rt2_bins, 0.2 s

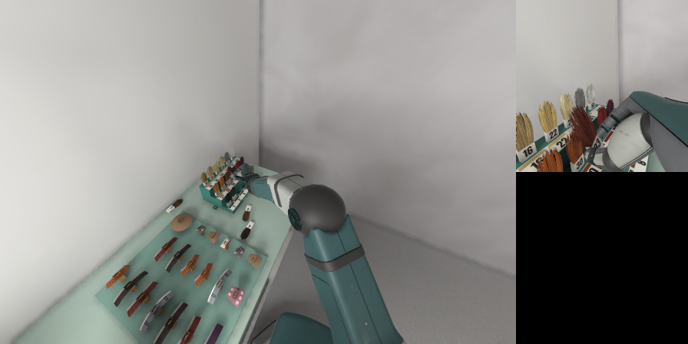R 516 611 142, -1 75 -66, 97 17 17, 10, tips 15 29 124, 15 63 125, 7 45 65. Base. Head 28 42. Camera 14 213 727, 66 35 -67, 47 -88 0

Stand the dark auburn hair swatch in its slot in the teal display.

0 147 142 119 156 150 111 255 128 129 127 128 127 128 128 128 128 128 128 128 128 128
